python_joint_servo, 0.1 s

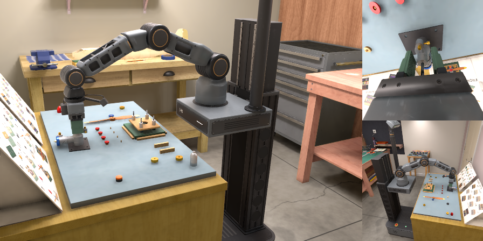R joints -7 58 58 0 63 13, 658 73 84, 0 0 -100, 11 99 0, 37. Torso joints 532. Base. Camera 852 1285 550, -42 -84 -34, -90 44 2
arm.servo_j([-0.121, 1.017, 1.018, 0.000, 1.107, 0.232])
arm.gripper.move(0.037)
torso.move(0.532)
base.move(0.000, 0.000, 0.000)

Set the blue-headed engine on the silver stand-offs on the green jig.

arm.gripper.move(0.000)
base.move(0.000, 0.000, 0.001)
